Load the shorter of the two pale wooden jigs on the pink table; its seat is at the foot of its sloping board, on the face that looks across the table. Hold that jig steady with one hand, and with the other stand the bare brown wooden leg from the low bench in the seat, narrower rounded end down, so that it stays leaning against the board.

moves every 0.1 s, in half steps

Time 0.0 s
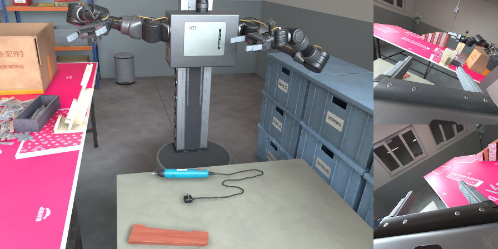C525 R401557563486507401404524515110e362552677 L554568598410507457457490590110e663596654

hold
Re502490503
Re505474509
Re510454513
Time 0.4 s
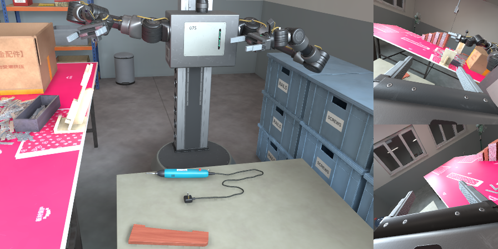C525 R401557563486507401404524515110e363550677 L554568598410507457457490590110e663596654

Re512448516
Re515446512
Re515450509
Re518448506
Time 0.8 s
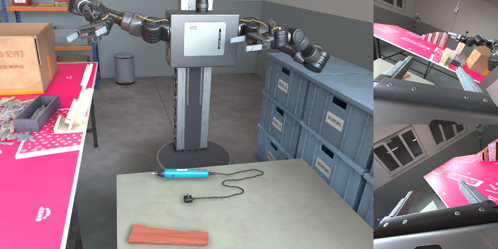C525 R401557563486507401404523515110e365540680 L554568598410507457457490590110e663596654

Re519446505
R495500508499498503460e517458516
R477504528499496506460
R456510551500494512460
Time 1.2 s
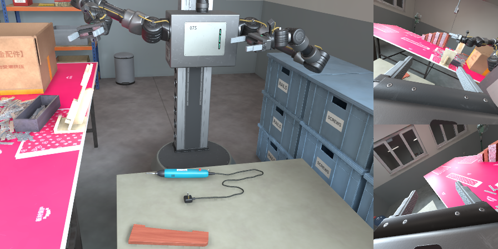C525 R400558565487507401403522514094e368532683 L554568598410507457457490590110e663596654

R435514573499492514460
R427516583502490518469
R424518587500490519500
R424522587501490521500
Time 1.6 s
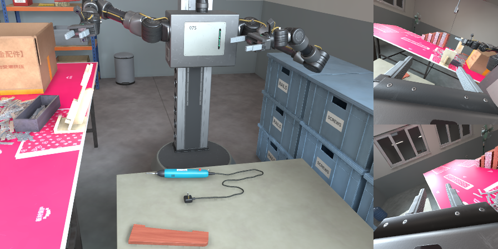C525 R385561582493506400401509508049e373542708 L554568599410507457457490590110e663596654

R427532587501488521500
R433542586501488525500
R445558583501486528500
R461574578501486528500e535510549
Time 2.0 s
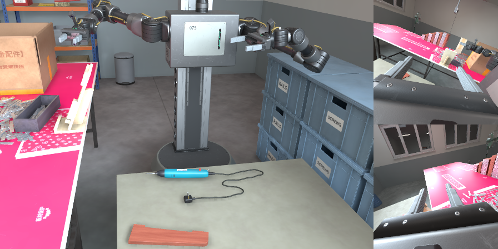C525 R374568596499505400400495501049e381551727 L554568599410507457457490590110e663596654

R478592568501484528500e521492522
R499602552502484529500e502482496
R519608535501486528500e484492477
R533610522501488525500e467492454
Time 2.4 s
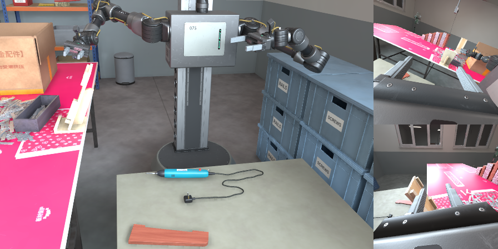C525 R374589608509507401404474490049e383549729 L554568599410507457457490590110e663596654

R540604511501488521500e460502447
R543594504502490518500e465524458
R542580500502492515500
R539570499501494513500
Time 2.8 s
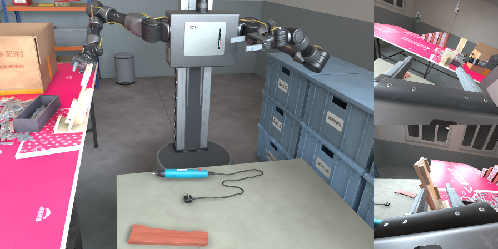C525 R381606609514509401408463484049e377553721 L554568598410507457457490590110e663596654

R534558498502494511500
R527546498500494507500
R515526498500496504500
hold
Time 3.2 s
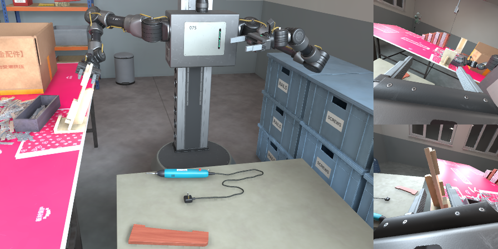C525 R386614608516509402411459482049e375560719 L554568598410507457457490590110e663596654

hold
hold
R505498478502500499493
R509498454
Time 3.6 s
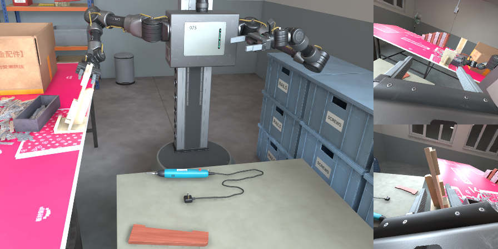C525 R386614607516510402411459481046e374560718 L554568599410507457457490590110e663596654

R514500435
R513502433500502500500
R512504439
R509504445
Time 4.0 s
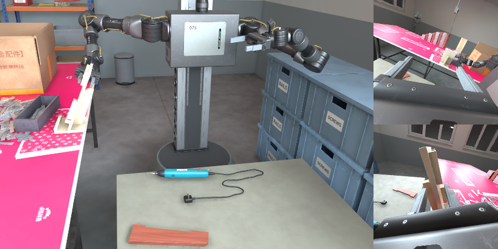C525 R389614594516510402410460482042e369564708 L554568598410507457457490590110e663596654

R507504454
R505502459
R506502475
R503500489
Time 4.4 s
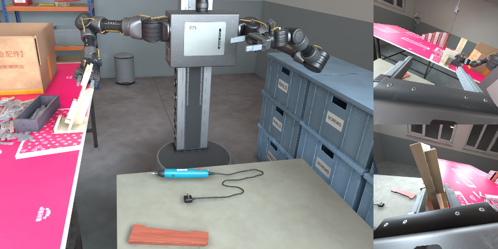C525 R390615587516510402410459482042e366567701 L554568598410507457457490590110e663596654

hold
hold
R500500500500500500460
R500500500500500500460
R500500500500500500460
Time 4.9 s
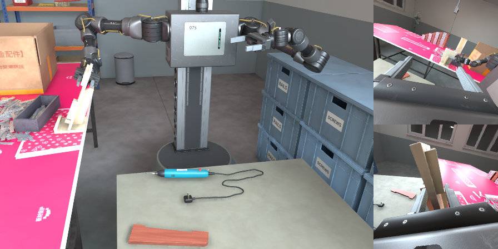C525 R390615587516510402410459482039e366567701 L554568598410507457457490590110e663596654

R501500502500500500460
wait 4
R500500500
hold
hold
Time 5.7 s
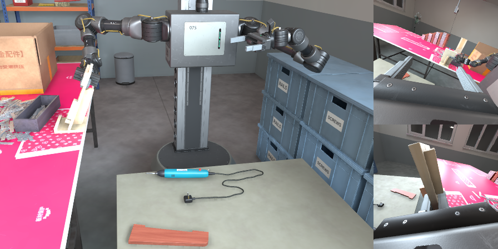C525 R390615587516510402411459482011e366567701 L554568598410507457457490590110e663596654

hold
R501490502
R503478501
R504464500
R509454499
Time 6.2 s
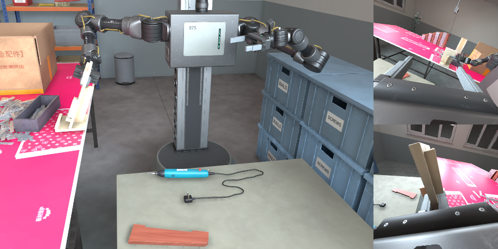C525 R390612587516512402410461481011e366564702 L554568598410507457457490590110e663596654

R511456498
R512462497
R508476498
hold
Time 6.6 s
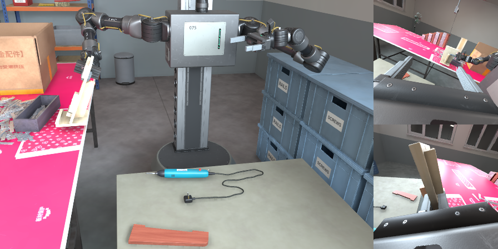C525 R392606586516511402410460481011e367561703 L554568598410507457457490590110e663596654

hold
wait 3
R503492501495500503500
hold
hold
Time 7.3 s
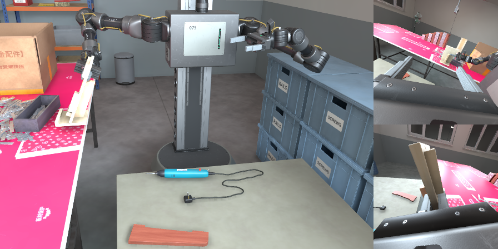C525 R392606586516510402410460482011e367561703 L554568598410507457457490590110e663596654

hold
R514494496497496502500 L509506488498500497500
R530492491497492502500 L514512473498502492500
R551488483496486500500 L519518458495502489500
R562488478497484499500 L521520450493502485500
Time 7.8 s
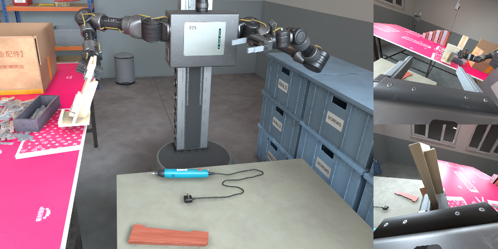C525 R396605585520510403411459478011e366562700 L556570594410510458457493590110e663596653

R576486472498480501500 L523524446492502484500
R589484469497476502500 L525524442492502484500
R600482464497472502500 L526526439494502483500
R609482463497470502500e485518427 L525526438494500483500
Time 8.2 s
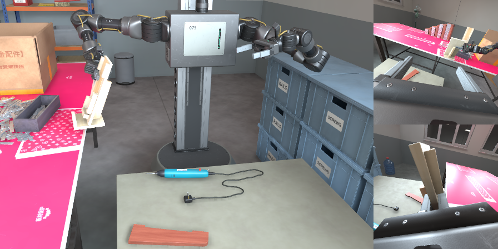C525 R413604579535510407416460464011e363563690 L560575583411518459459502591110e661594649

R615482462497468502500e487518414 L527526437493500481500
R617482461496466500500e490522408 L526528439491502482500
R619480460497466499500 L528526438491502482500
R617482461498466501500 L526528439494502483500
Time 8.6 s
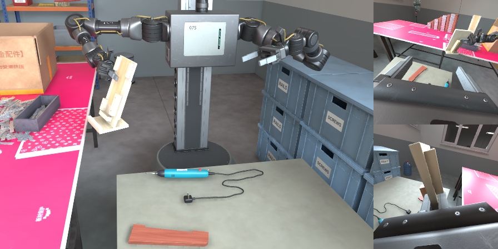C525 R435601571554510416425460447011e361566672 L565580571413526459461512591110e659591644

R620482461497466502500 L528524438493500481500
R618484463496464500500 L528524438493500481500
R618482463496464500500 L527526437491502482500
R616484464496464500500 L526528439494502483500
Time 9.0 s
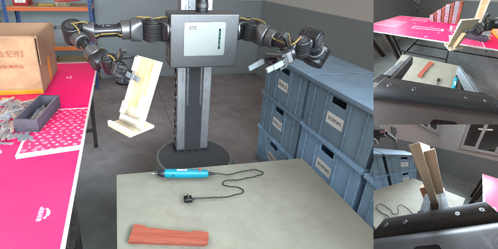C525 R457599563572510432440460431011e363569650 L570585558416535458464521591110e655586638

R616482464496466500500 L526526439492502484500
R616484464497464499500 L527522441491500482500
R616484464497464499500 L525522442492500484500
R616484464496464500500e565498380 L523522446494500483500
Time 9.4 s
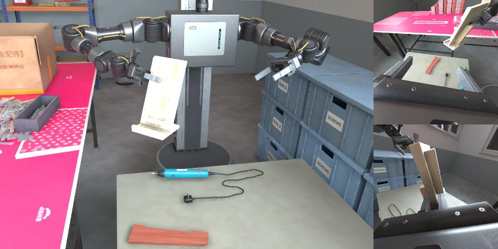C525 R477597557585510448456460420011e371572627 L574589548419541458467528590110e651581631

R614484465496466500500 L522522451495502484500
R613484466498466501500 L521518454493502485500
R610484465497466499500 L519516458494500487500
R608484466497466499500 L518514461495500489500
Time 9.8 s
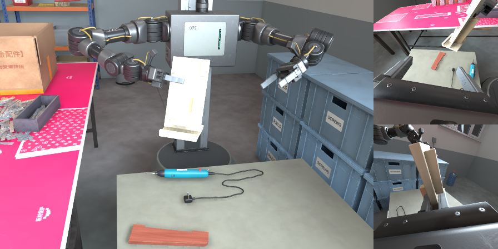C525 R501595549596511473479460411011e386571606 L578594537423547457472535589110e647576626

R604484466496468500500 L516512464495500489500
R598486468496470500500e594494423 L515514467496500490500
R590486470496472498500e593498433 L511510472496500490500
R583488475496474498500e595500441 L510508478496500493500
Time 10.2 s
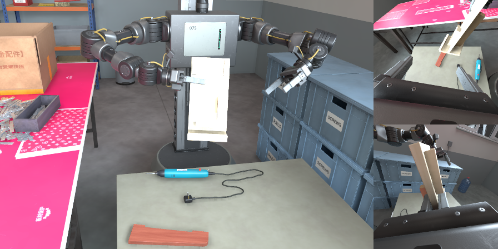C525 R519593544599511492497459409011e404570590 L581597531426551456474539589110e642572622

R574488475497478499500e590504452 L508502486497500495500
R569488479497480499500e587502458
R563488480499480498500e584506465
R556490484496482498500e576510472
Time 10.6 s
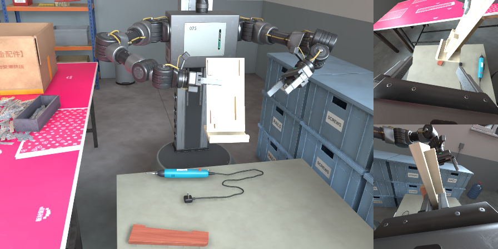C525 R533592539599511509512460409011e421571582 L582597528427552456476541588110e641571621

R549488484498486497500e572504476
R542492488497488495500
R536492490498490497500
R530494491496492498500 L499500503
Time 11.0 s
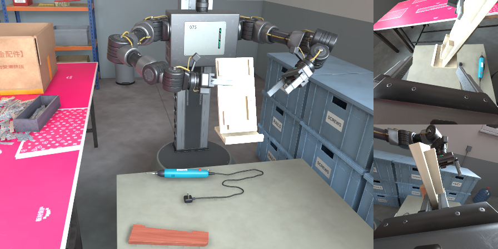C525 R543591536597510520522459411011e434571578 L582597528427552456476541588110e641570621

R518492496498494497500
hold
R501494502500500496500
hold
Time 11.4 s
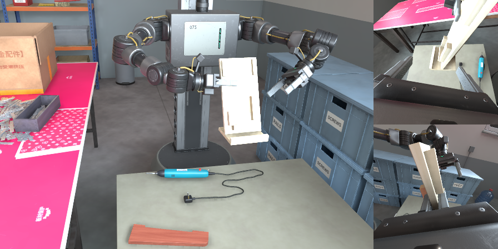C525 R546591535597510522524459412011e438572577 L582597528427552456476541588110e641570621

hold
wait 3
L498498504
hold
L499498503
